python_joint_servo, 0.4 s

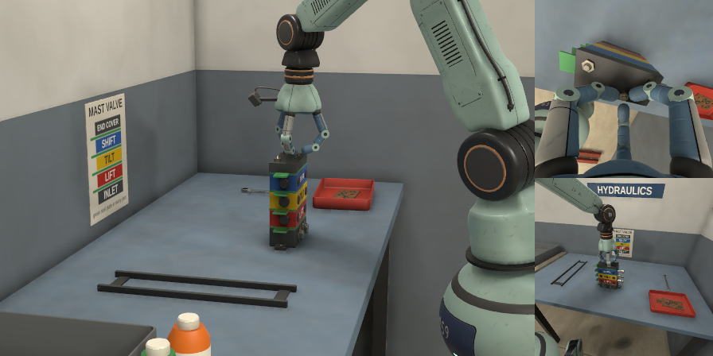R joints 60 13 103 10 57 60, 231 -397 185, 1 -4 -100, -57 -82 2, 18, tips 0 -17 132, 15 8 132, -15 8 132. Torso joints 199. Base. Camera 583 1232 505, -17 -96 -22, -98 17 0
arm.servo_j([1.042, 0.227, 1.801, 0.179, 0.988, 1.052])
arm.gripper.move(0.018)
arm.move_thumb(0.000, -0.017, 0.132)
arm.move_index(0.015, 0.008, 0.132)
arm.move_middle(-0.015, 0.008, 0.132)
torso.move(0.199)
base.move(0.000, 0.000, 0.000)

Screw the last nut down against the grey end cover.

arm.servo_j([1.043, 0.228, 1.799, 0.181, 0.990, 0.103])
